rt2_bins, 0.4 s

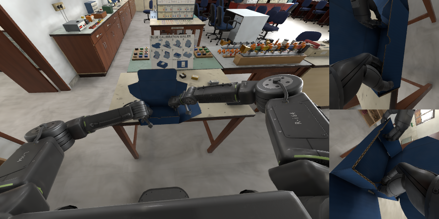R 596 -99 52, 38 -15 -91, 26 96 -5, 0, tips 14 30 104, 17 41 105, 3 41 106, -10 43 101, -25 33 88. L 514 85 53, 8 36 -93, -82 56 15, 38, tips 14 -16 105, 17 -64 105, 4 -69 104, -11 -74 102, -23 -72 92. Base. Head -4 50. Camera 124 -4 593, 64 -5 -76, -7 -100 0

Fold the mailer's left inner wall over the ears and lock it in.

0 128 128 128 128 128 128 255 128 128 128 128 128 128 128 128 128 128 128 128 128 128 128 124 139 128 126 126 72 44 127 139 128 128 122 128 128 122 128 128 123 128 128 123 127 128 128 128 128 128
